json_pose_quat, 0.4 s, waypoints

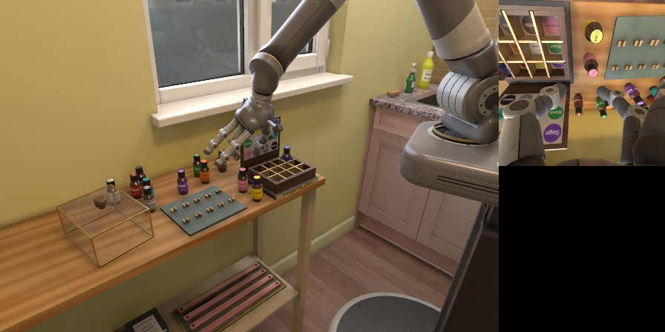R 588 180 127, 27 -1 -96, 32 95 8, 52, tips 0 -39 176, 30 125 157, 0 36 177, -30 124 157. Base. Camera 64 930 543, 51 -73 -45, -83 -56 -1
{"arm": {"position": [0.588, 0.180, 0.127], "rotation": [0.133, 0.164, 0.977, 0.017], "gripper": 0.052, "thumb": [0.000, -0.039, 0.176], "index": [0.030, 0.125, 0.157], "middle": [0.000, 0.036, 0.177], "ring": [-0.030, 0.124, 0.157]}, "base": [0.000, 0.000, 0.000]}

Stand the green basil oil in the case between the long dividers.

{"arm": {"position": [0.641, 0.258, 0.127], "rotation": [0.146, 0.172, 0.974, 0.009], "thumb": [0.000, -0.039, 0.175], "index": [0.030, 0.124, 0.157], "middle": [0.000, 0.037, 0.177]}}
